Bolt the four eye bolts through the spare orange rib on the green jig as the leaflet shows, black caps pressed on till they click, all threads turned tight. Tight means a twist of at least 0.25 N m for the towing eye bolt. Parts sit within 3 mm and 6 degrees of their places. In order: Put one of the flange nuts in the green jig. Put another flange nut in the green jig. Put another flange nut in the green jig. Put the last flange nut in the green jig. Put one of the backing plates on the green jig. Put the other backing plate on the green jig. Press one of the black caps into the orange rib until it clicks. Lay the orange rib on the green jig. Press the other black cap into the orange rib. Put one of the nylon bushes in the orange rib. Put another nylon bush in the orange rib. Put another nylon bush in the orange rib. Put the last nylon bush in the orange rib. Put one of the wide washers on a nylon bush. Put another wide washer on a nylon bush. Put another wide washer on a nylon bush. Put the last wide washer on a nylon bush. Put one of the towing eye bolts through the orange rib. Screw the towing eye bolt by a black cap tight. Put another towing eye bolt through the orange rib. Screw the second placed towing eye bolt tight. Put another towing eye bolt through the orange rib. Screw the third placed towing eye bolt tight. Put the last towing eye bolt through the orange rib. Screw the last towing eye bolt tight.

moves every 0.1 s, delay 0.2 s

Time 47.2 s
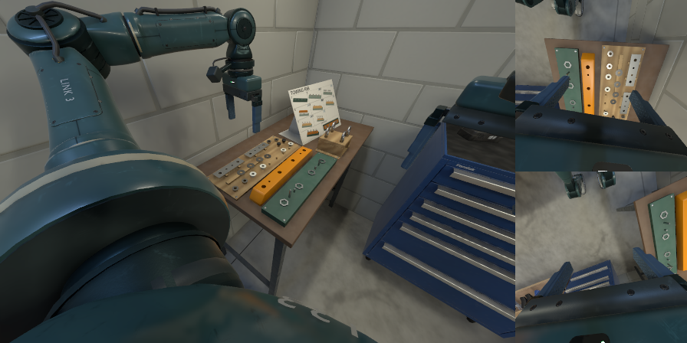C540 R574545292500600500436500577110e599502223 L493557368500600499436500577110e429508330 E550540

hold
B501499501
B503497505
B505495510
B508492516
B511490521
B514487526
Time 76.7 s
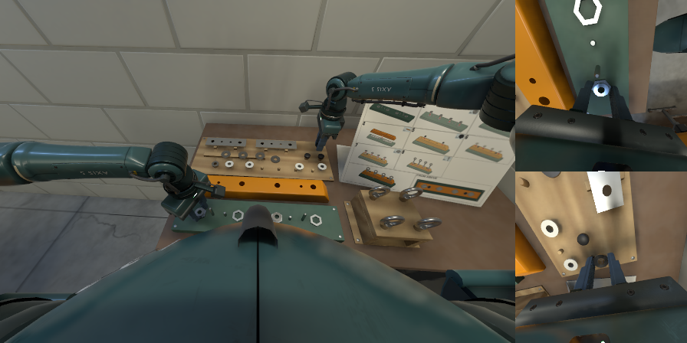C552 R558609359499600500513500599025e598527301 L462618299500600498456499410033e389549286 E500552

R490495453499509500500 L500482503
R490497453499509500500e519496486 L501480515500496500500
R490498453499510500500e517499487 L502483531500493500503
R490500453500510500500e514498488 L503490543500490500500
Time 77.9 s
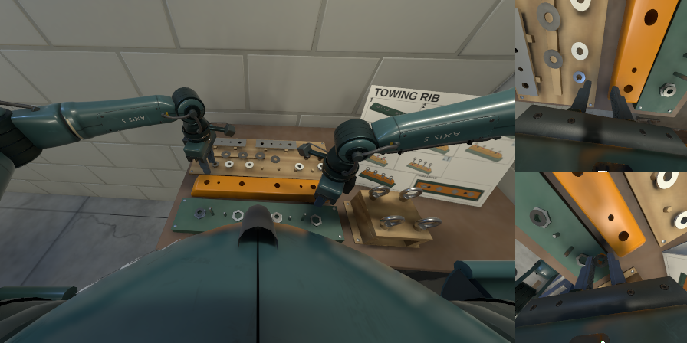C552 R546609304500600500549500587025e613522289 L465611339500600498486498401036e401545297 E500552

R497504485499503500500 L501504516501496500500
R498502492 L501502508
hold
hold
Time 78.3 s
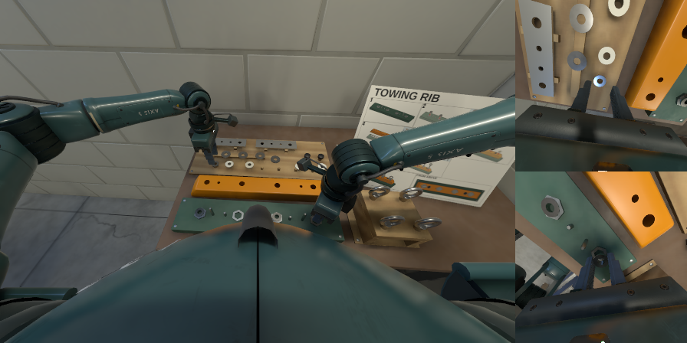C552 R545611295501600499554500584025e612524290 L466613348500600498493498400036e408547302 E500552

hold
R500506500 L499508500
R500511500 L499516500
R500512500 L500518500
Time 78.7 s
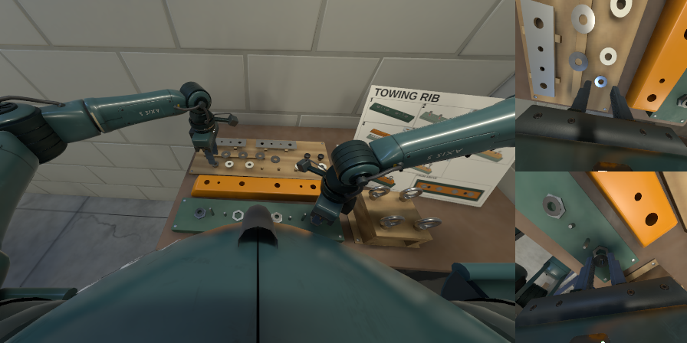C552 R544612295500600499554500584025e612525291 L466614348500600499493499400036e408547302 E500552

R500509500500499500500 L500515500
R500505500501492500500 L501511500
R500501500501485500500 L500508500500500500480
R500500500500481500500
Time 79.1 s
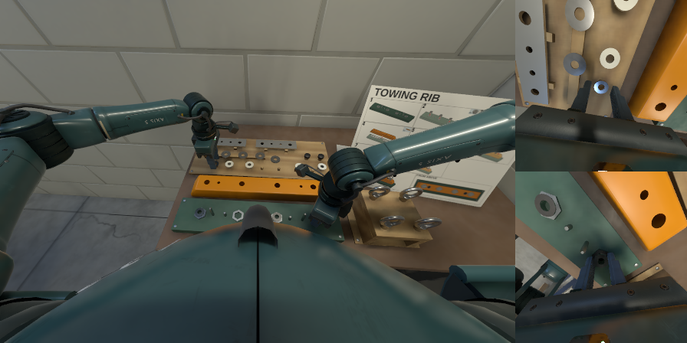C552 R544616295501600500550500586025e611527292 L466621348500600498493498400036e409550301 E500552

R500500500499480500500
R500500500500481500500
R500500500500480500500
R500500500500480500500e503502499
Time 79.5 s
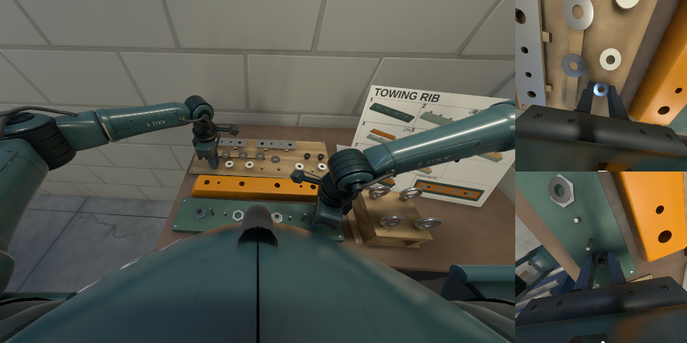C552 R544616295501600499528501596025e611527292 L465622348500600498493498400025e409551301 E500552

R500500500500479500500e506510497
R500500500500479500500
R500501500500480500500
R500501500500481500500
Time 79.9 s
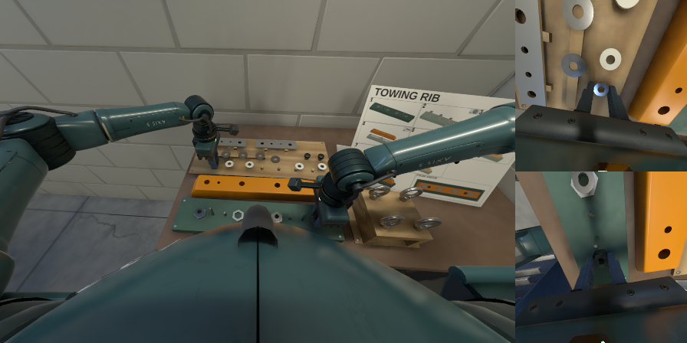C552 R544615295501600500499500600025e612528292 L465622348500600498493498400025e409550301 E500552

R500501500500481500500
R500501500500481501500
R500501500500482500500
R500501500500493500500
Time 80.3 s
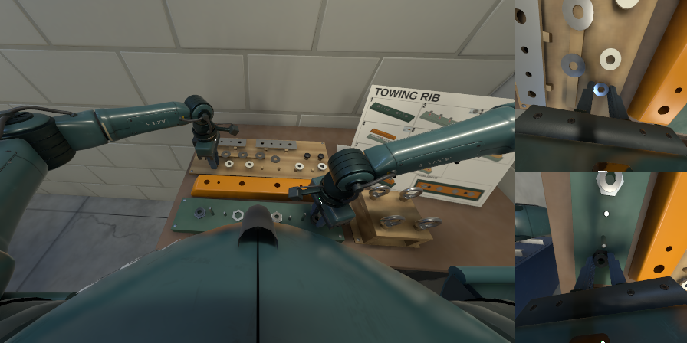C552 R545615295500600500467500594025e612528291 L465622348500600498493498400025e409550301 E500552

R500502500499505500500
R500502500499509500500
R500502500500507500500
hold
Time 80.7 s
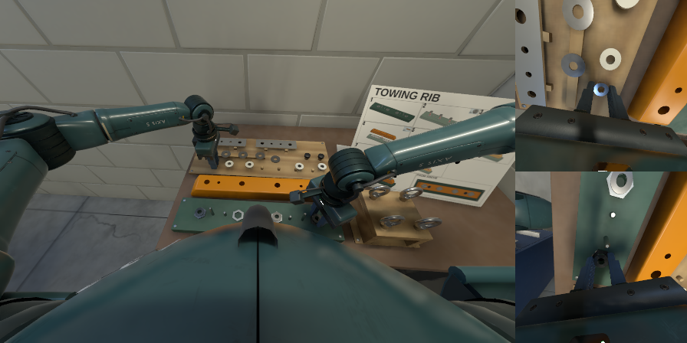C552 R544615295500600499466501594025e612528292 L465622348500600498493498400025e409550301 E500552

hold
R500499500
R500497500
R500497500
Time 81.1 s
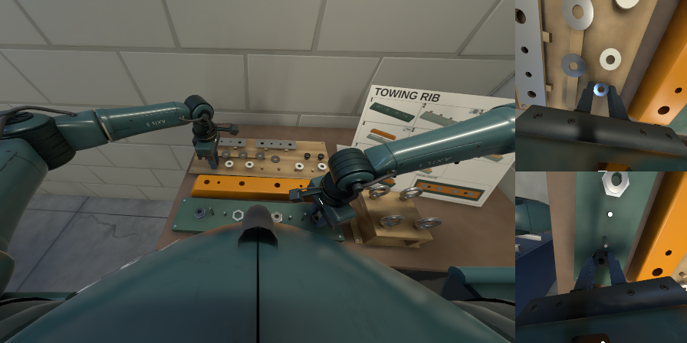C552 R545615295500600500468500595025e612528291 L465622348500600498493498400025e409550301 E500552

hold
hold
R500502500
R500504500500502500500e498499502
R500503500500509500500
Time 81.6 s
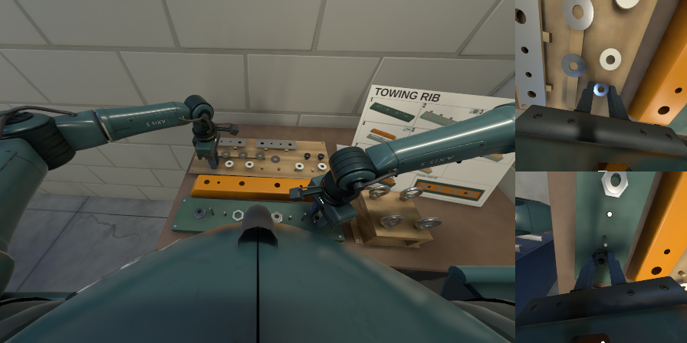C552 R544615295500600500469500595025e612528291 L465622348500600498493498400025e409550301 E500552

R500501500500516500500
R500501500500519500500
R500501500500519500500
R500501500500520500500
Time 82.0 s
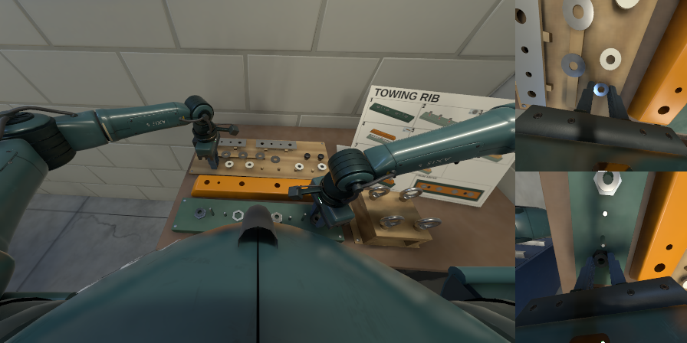C552 R545616295500600500480500598025e612529291 L465622348500600498493498400025e409551301 E500552

R500501500500520500500
R500501500500520500500e500501500
R500501500500520500500
R500500500500520500500
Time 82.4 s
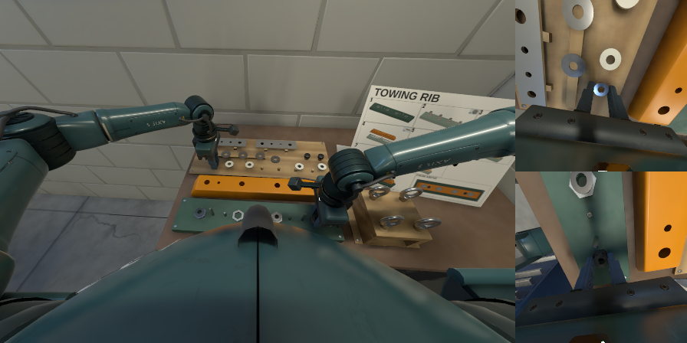C552 R544616295500600499512500599025e613530291 L465622348500600498493498400025e409551301 E500552

R500500500500520500500
R500500500500519500500
R500500500500519500500
R500500500500520500500
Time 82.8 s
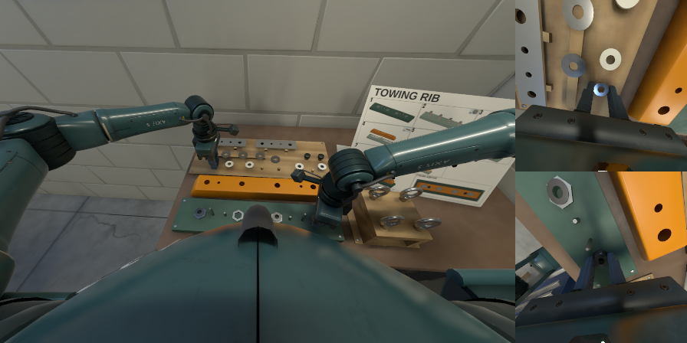C552 R544616295500600499537501593025e613531291 L465622348500600498493498400025e409550301 E500552

R500501500500518500500e500501500
R500501500500506500500
R500502500500495500500
R500502500500492500500
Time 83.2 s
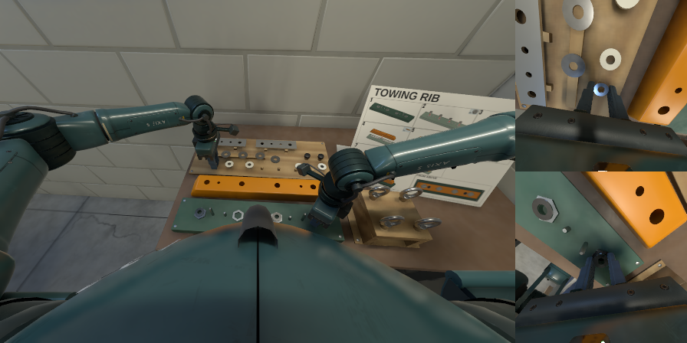C552 R544616295500600499562500578025e613532291 L465622348500600498493498400025e409551301 E500552

R500502500500493500500
hold
hold
R500497500
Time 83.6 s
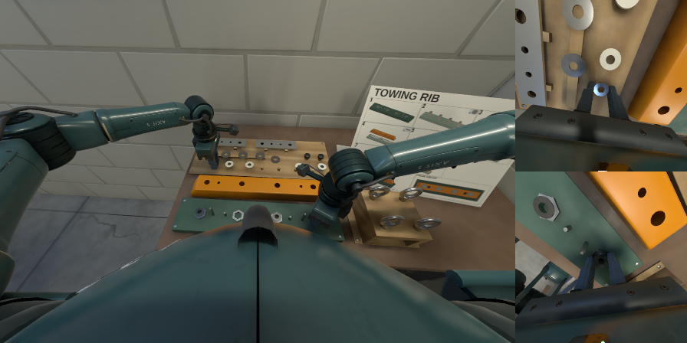C552 R544616295500600499555500583025e613532291 L465622348500600498493498400025e409551301 E500552

R503493500
R517493499
R530498498
R527505498
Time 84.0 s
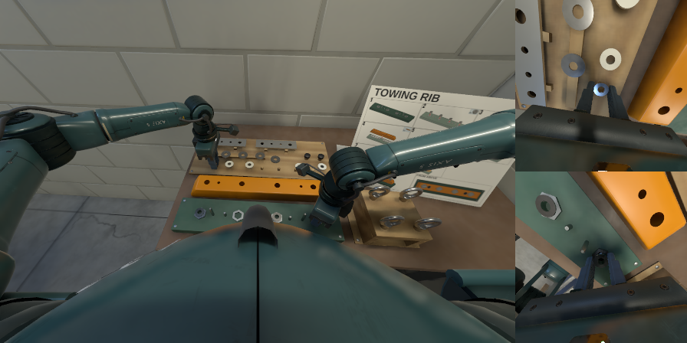C552 R545614295500600499555500584025e614531290 L465622348500600498493498400025e409550301 E500552

R515510499500500500510
R506508500500500499509
hold
hold
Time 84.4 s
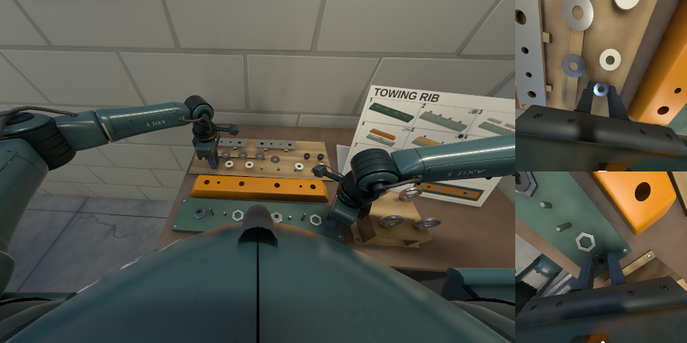C552 R555616294500600499555501584030e623533280 L465622348500600498493498400025e409550301 E500552

hold
hold
R500500500500500500482
hold
hold
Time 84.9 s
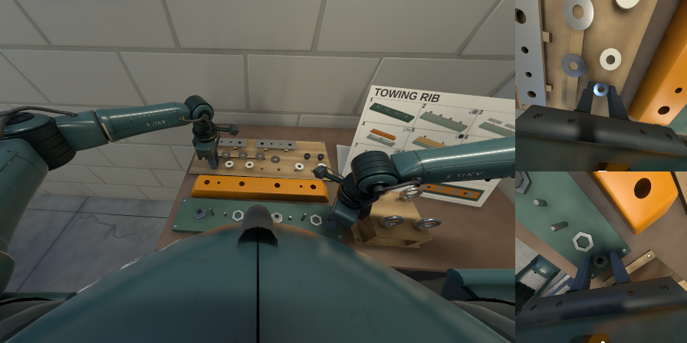C552 R555617294501600499555500584029e622533280 L465622348500600498493498400025e409551301 E500552

hold
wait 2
R500495500
R497491500e499493501
R486489501e490492512
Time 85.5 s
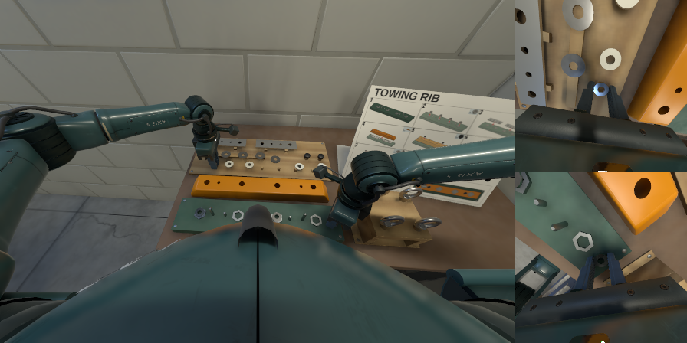C552 R555616294500600499555500584024e622533280 L465622348500600498493498400025e409551301 E500552

R475490501e481491523
R474492502
R481496501
R490498500500500501500
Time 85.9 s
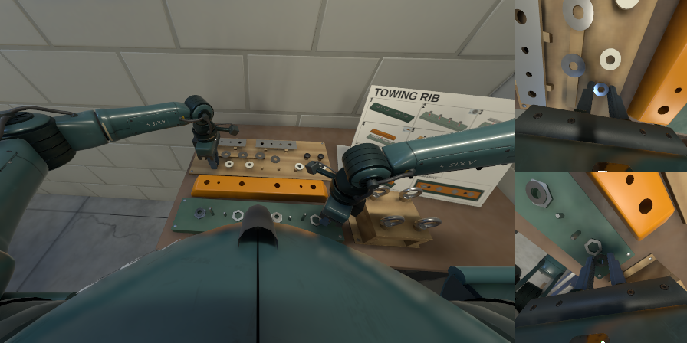C552 R548612294501600499555500584024e618530285 L465622348500600498493498400025e409550301 E500552

hold
hold
hold
R500506500
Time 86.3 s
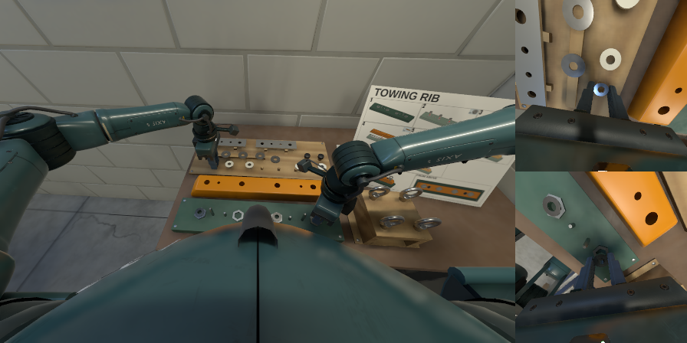C552 R545611295500600499555500584024e614529289 L465622348500600498493498400025e409551301 E500552

R500512500
R500512500
R500508500500498500500
R500504500500492500500
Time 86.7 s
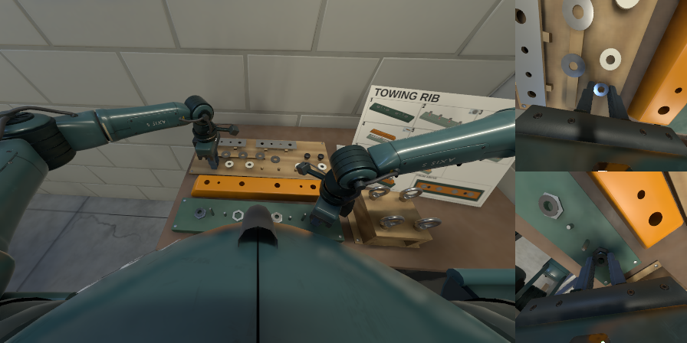C552 R545614295500600499555500584024e614530290 L465622348500600498493498400025e409551301 E500552

R500502500500485500500
R500502500500481500500
R500502500500480500500
R500501500500480500500e499496501
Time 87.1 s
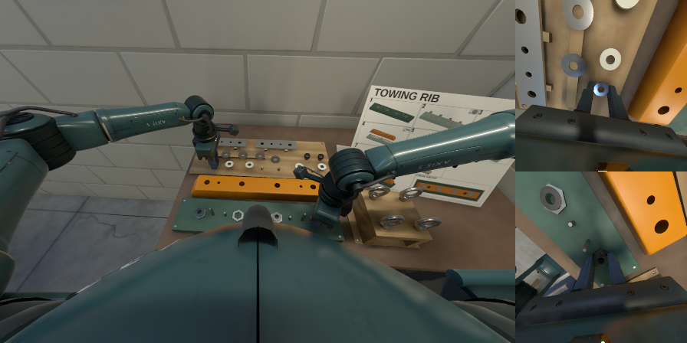C552 R545616295500600500539500592024e613531291 L465622348500600498493498400025e409551301 E500552

R500500500500480500500
R500499500500480500500
R500499500500479500500
R500499500500479500500
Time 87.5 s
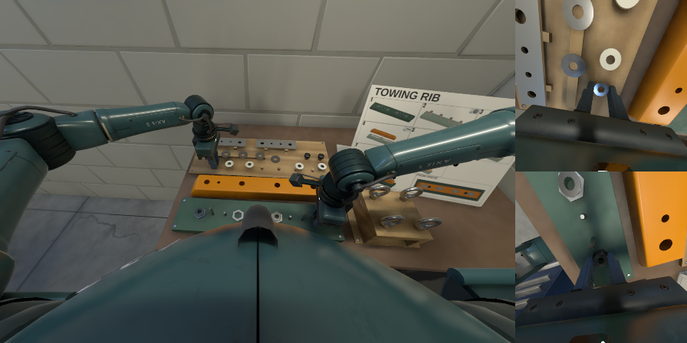C552 R545616295500600500511500599025e613530291 L465622348500600498493498400025e409550301 E500552

R500499500500479500500e498495501
R500500500500480500500
R500500500500480500500
R500500500500480500500
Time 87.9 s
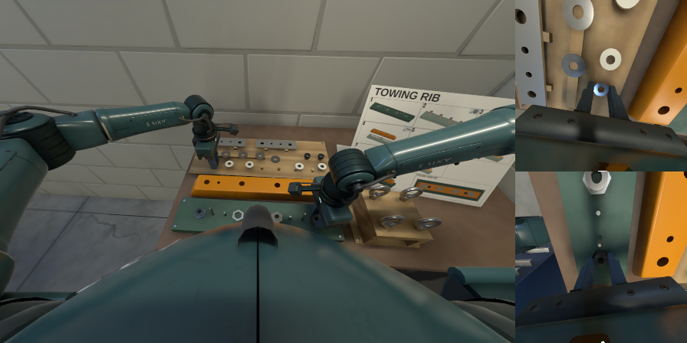C552 R545616295500600500481500598025e612529291 L465622348500600498493498400025e409550301 E500552

R500500500500482500500
R500500500500492500500
R500500500500503500500
R500501500500507500500
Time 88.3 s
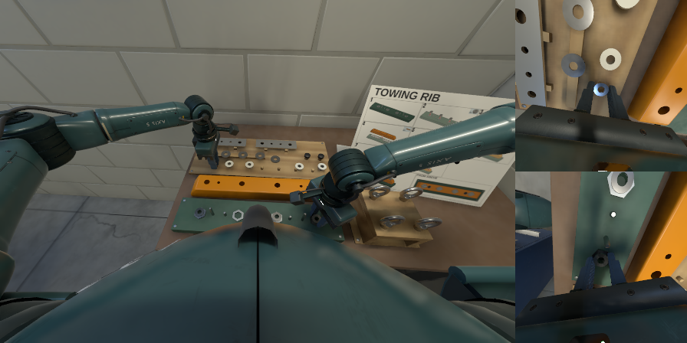C552 R545616295500600500461500592025e612528291 L465622348500600498493498400025e409550301 E500552

R500501500500506500500
R500500500500504500500e498498501
hold
hold
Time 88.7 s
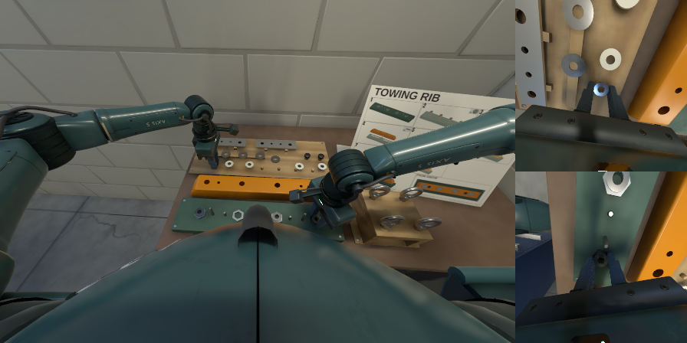C552 R545616295501600500469500595025e612528292 L465622348500600498493498400025e409550301 E500552

hold
R500501500 L500494500
R500502500500500500510 L501487500
R500501500500500500508 L502483496500499500500
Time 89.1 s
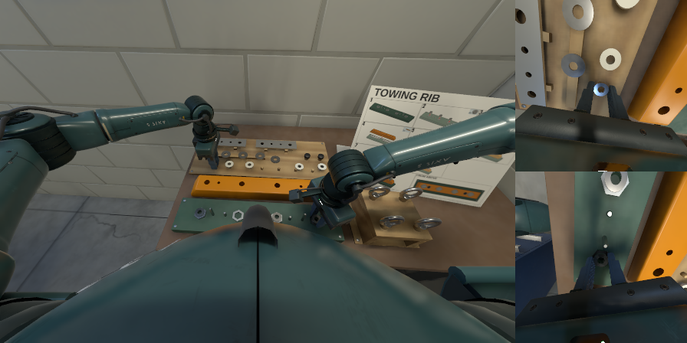C552 R545616295501600500469500595025e611528292 L465621348500600498493498400025e409550301 E500552

L504483491500497500500
L507483485500495500500
R500498500 L510484479500494501500
R500491500 L513487473500493500500
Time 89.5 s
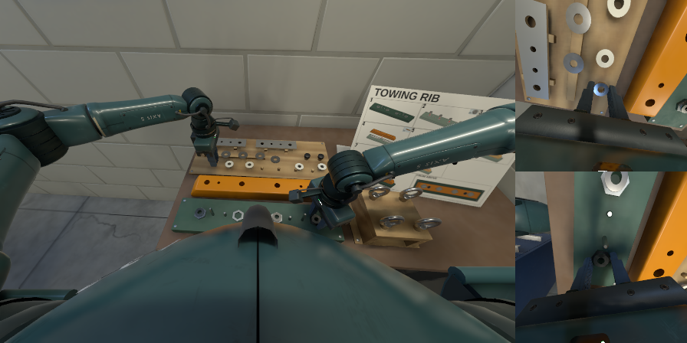C552 R545617295500600500469500595033e611528292 L467614344500600499497499400025e407547301 E500552

R499483503500501500500 L515491470500492500500
R495479517500503500500 L515494469499491500500
R490481534500505500525 L515495468499490500500
R487488547500506500500 L515497468499491500500
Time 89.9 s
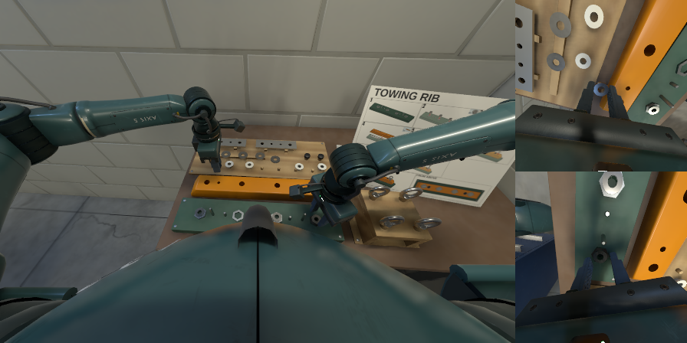C552 R544611298500600500471500596033e612525291 L473610332500600499508499400025e406546300 E500552

R485495553500507500500e479497516 L515498468500491500500
R484501555500508500500e474500518 L516500468500491500500e505498502
R484503554500508500500e473504519 L516501469499491500500e507499505
R484504554500507501500e472508518 L516502469499491500500e507504504
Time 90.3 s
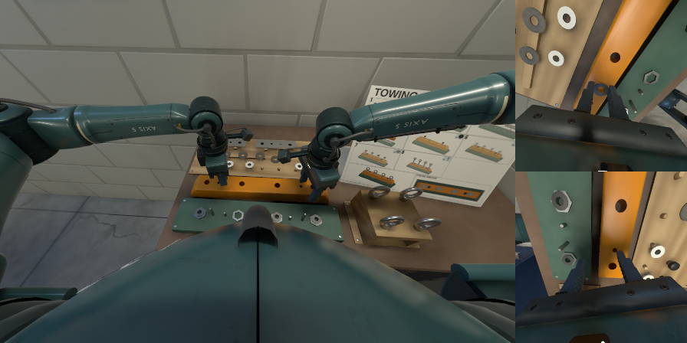C552 R538608319501600499481501598058e603524297 L479608319499600499522500402025e407546301 E500552

R484505556501507501500 L515503469500491500500e509508504
R485506555501508500500 L513505473500492500500e508507504
R484505555501508500500 L511505477500493500500e509505504
R484505554501507500500 L509505481499495500500
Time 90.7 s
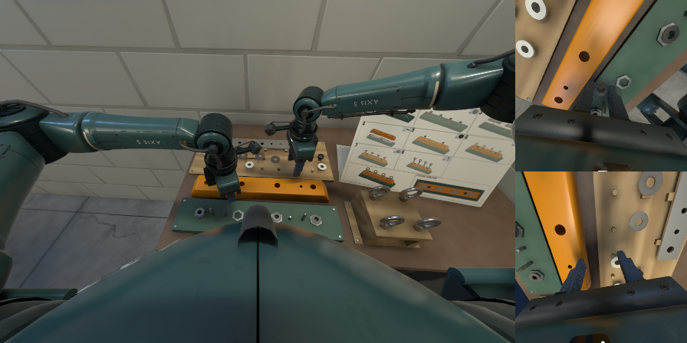C552 R531609342500600499492501600058e590528305 L485610306499600499534500406025e411548303 E500552

R485505554501507500500 L508505484499496500500
R487504549501507500500 L506505487500496500500
R488503542501506500500 L504504490500497500500
R491502530501504500500 L502502494
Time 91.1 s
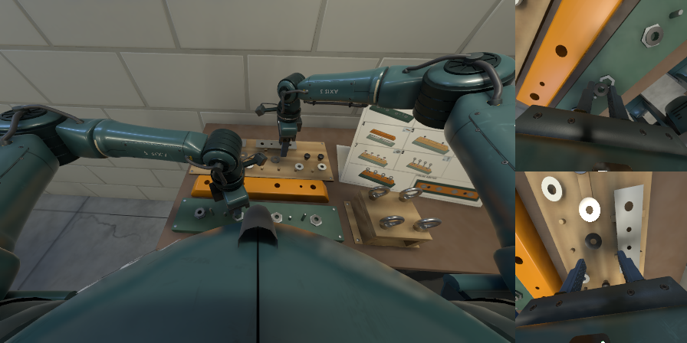C552 R525611364499600499502501600058e572536311 L489612299499600499541499409025e414550304 E500552

R495502520501503499500
R498501511
hold
hold
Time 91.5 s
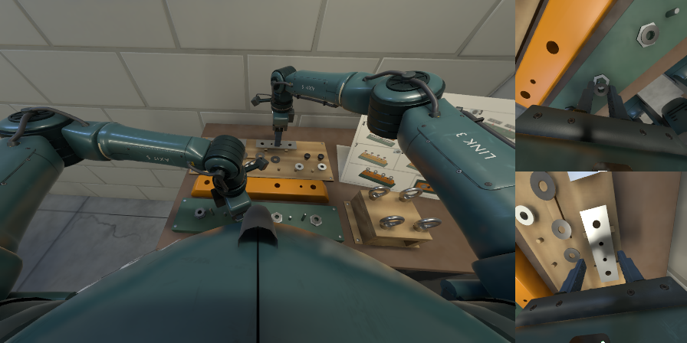C552 R522612374500600499507501600058e560541311 L489612298499600499542499409025e415551304 E500552

R501500500500500500500
hold
hold
R500508500 L500506500
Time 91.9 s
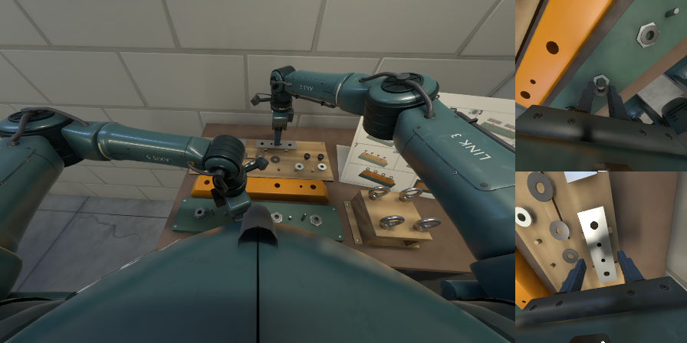C552 R522611374500600499507501600058e560541311 L489612298499600499542499409025e415551304 E500552

R500516500 L500511500
R500519500 L500512500
R500516500 L501509501500501500500
R500512500 L501505500501508500500
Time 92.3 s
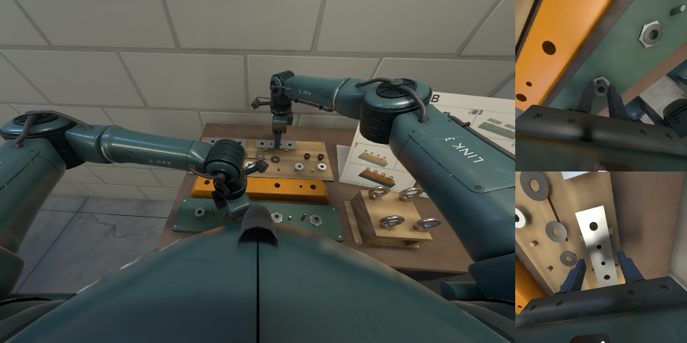C552 R522616374500600499507501600058e559543311 L489615298499600499542499409025e415552304 E500552

R499508500500500500476 L500502500500515499500
R500504501 L500501499500519499500
L500501500500520500500
L500501500500521500500
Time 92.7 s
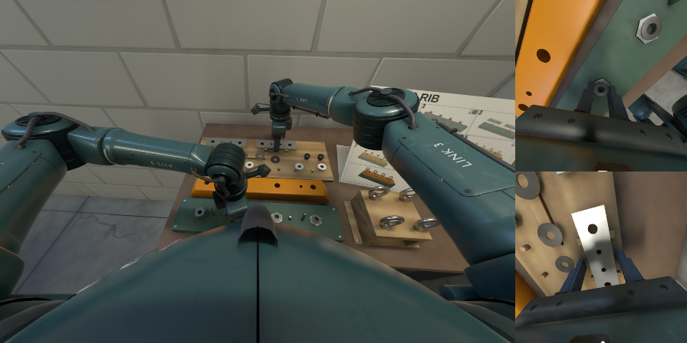C552 R522620374500600499507501600048e557546311 L489617298500600499525499403025e415553304 E500552

L500501500499520500500
L500501499500520500500
L500501499500520500500
L500501499500520500500
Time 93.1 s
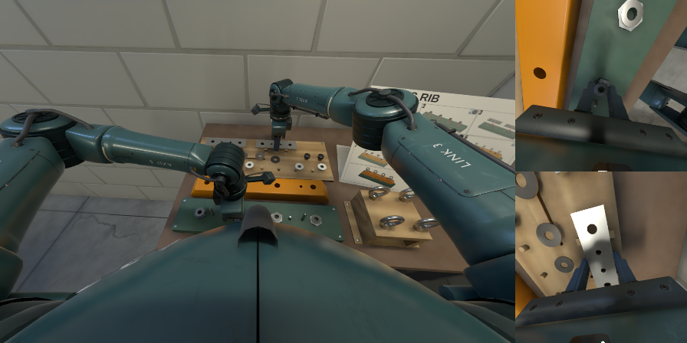C552 R522620374500600499507501600043e557546311 L489617298500600499496499400025e415551304 E500552

L500500501500520500500
L501500501500520500500
L500501501500519500500
L500501500500519500500
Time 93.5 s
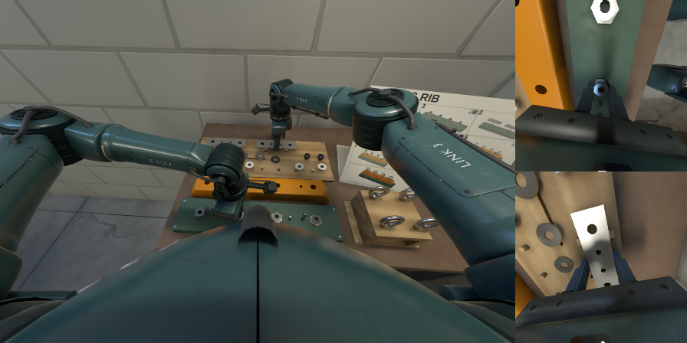C552 R522620374500600499507501600043e557546311 L489617298500600499467499406025e415550305 E500552

L500501500500517500500e503493502
L500501500500507500500
R500500500 L501502500500496500500
L500502500500492500500
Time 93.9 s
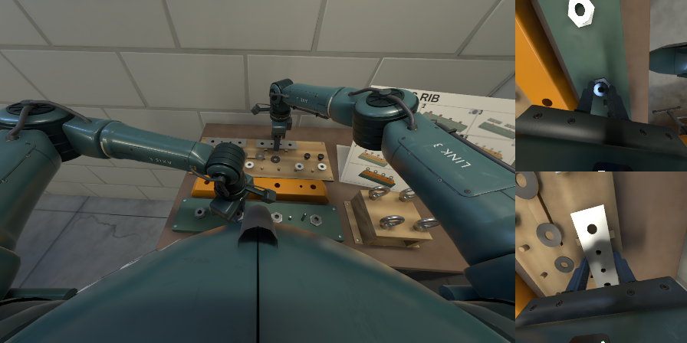C552 R522620374500600499507501600043e557546311 L489617298499600499448499415025e416547305 E500552

L500502500500493500500
hold
hold
L500499500
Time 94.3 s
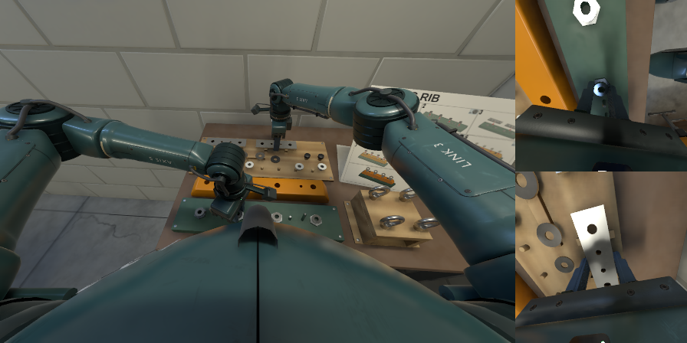C552 R522620374500600499507501600043e557546311 L489617298499600499455499411025e416548305 E500552

L500497500
hold
L500498501
hold
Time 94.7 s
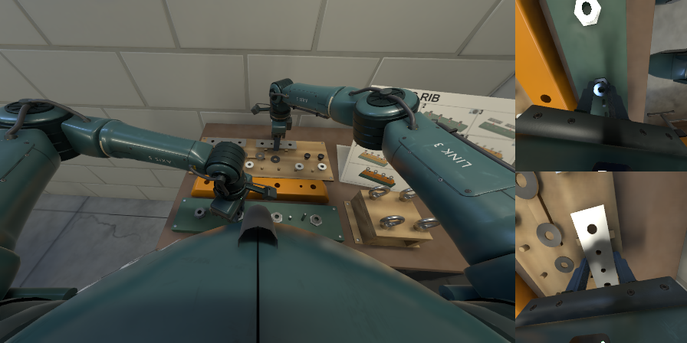C552 R522620374500600499507501600043e557546311 L489616298499600499456499410025e416548305 E500552

hold
L500502500
L500504499500498500500
L500504499500492500500
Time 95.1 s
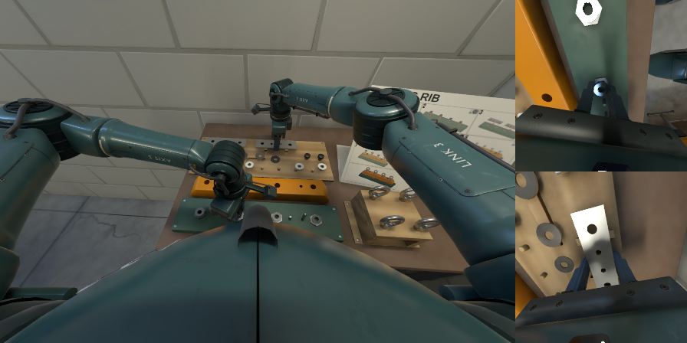C552 R522620374500600499507501600043e557546311 L489616298499600499456499410025e415548305 E500552

L500502500500485500500
L500501500500481500500
L500501500500480500500
L500501500500480500500
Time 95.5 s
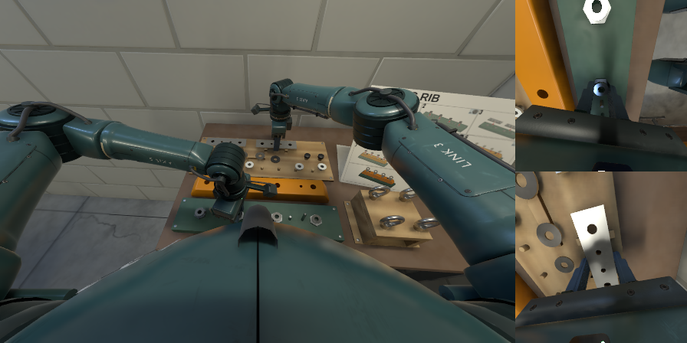C552 R522620374500600499507501600043e557546311 L489617298499600499469499405025e415549305 E500552

L500501500500480500500
L500500500500480500500
L500500501500481500500
L500500500500481500500
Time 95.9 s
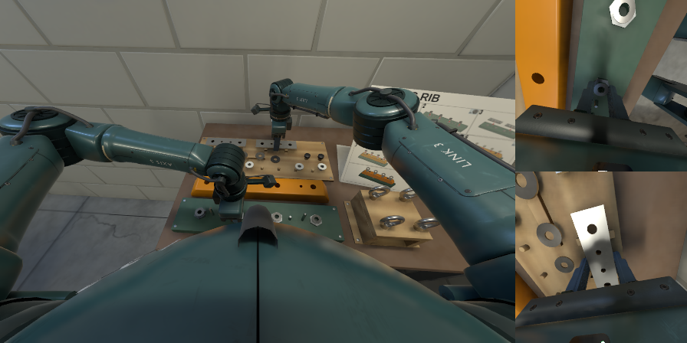C552 R522620374500600499507501600043e557546311 L489617298500600499502499400025e415551304 E500552

L500500500500480500500
L500500500500480500500
L500500500500480500500
L500500500500479500500
